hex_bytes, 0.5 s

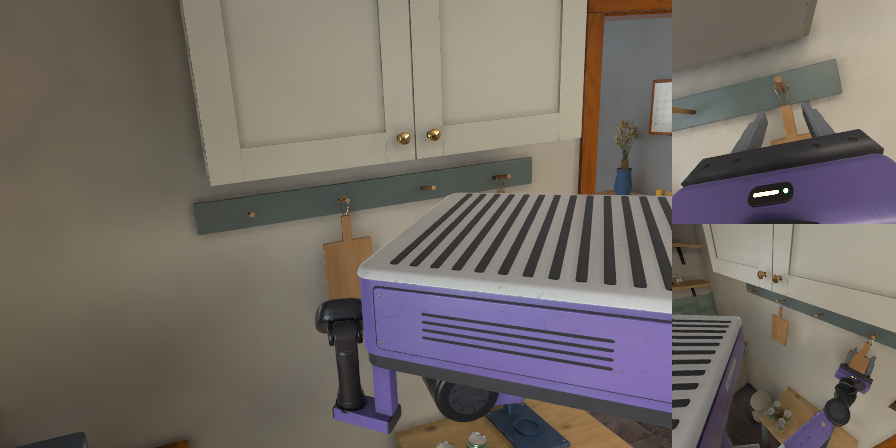R 530 351 1426, -27 -31 91, 96 1 29, 60. Camera 1888, -2 26 97, 100 9 0

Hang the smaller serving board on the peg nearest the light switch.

8747FC710800800800755
